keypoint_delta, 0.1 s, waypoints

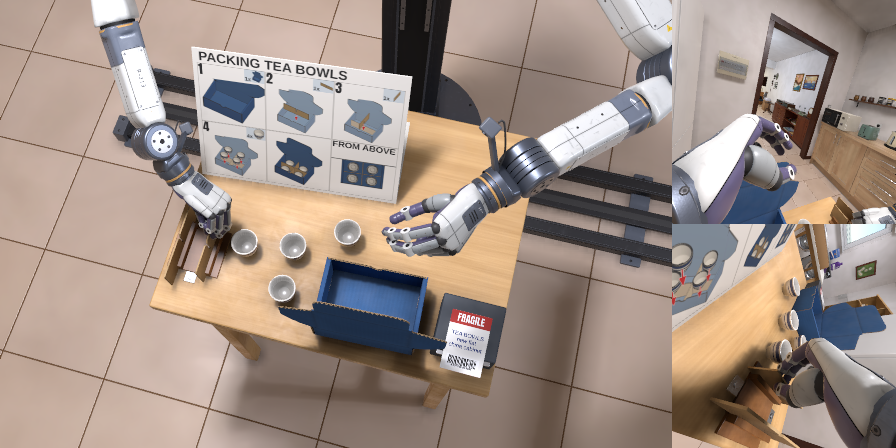R -325 1419 492, -14 85 -51, 97 0 -26, 0, tips 15 39 124, 24 54 125, 6 53 126, -10 40 66, -21 39 59. L 33 1098 379, -90 45 2, 23 42 88, 21, tips 15 -29 124, 24 -65 125, 6 -65 125, -10 -40 66, -21 -39 60. Base. Camera 1478, -5 94 33, 100 5 0

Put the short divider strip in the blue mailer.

R498500501498500501506499499t501513495i498495498m500493497r500500497l501500497 L499501500501501505499497497i501499500m500500500r500500500l501500499 B500500500
